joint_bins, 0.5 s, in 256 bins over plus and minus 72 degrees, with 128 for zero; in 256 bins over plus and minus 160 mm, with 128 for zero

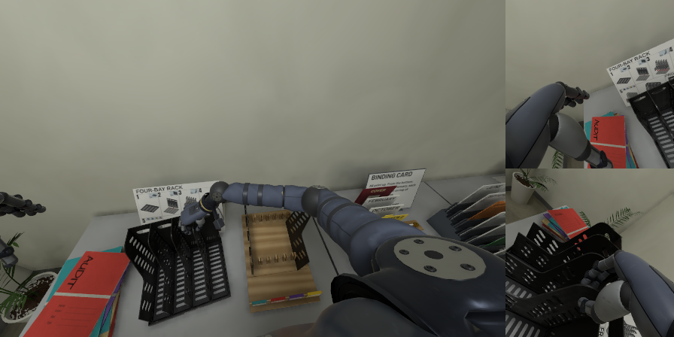R joints 50 24 -72 83 76 -45 -37, 515 36 1026, 7 13 -99, 16 98 14, 16, tips 15 31 124, 24 62 125, 6 62 125, -10 40 64, -21 39 58. L joints 48 64 -22 127 64 -98 43, 469 310 1328, 0 0 -100, -100 0 0, 96, tips 15 12 123, 21 -106 124, 4 -106 125, -12 -107 122, -28 -104 102. Torso joints 937. Base. Head -26 43. Camera 125 -36 1653, 66 -32 -68, -43 -90 0

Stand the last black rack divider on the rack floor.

132 130 130 134 127 123 134 42 128 128 128 128 128 128 128 128 128 128 128 129 128 128 128 128 128 128 128 128 128 128 255 128 128 128 128 128 128 128 128 128 128 128 128 128 128 128 128 128 128 128 128 128
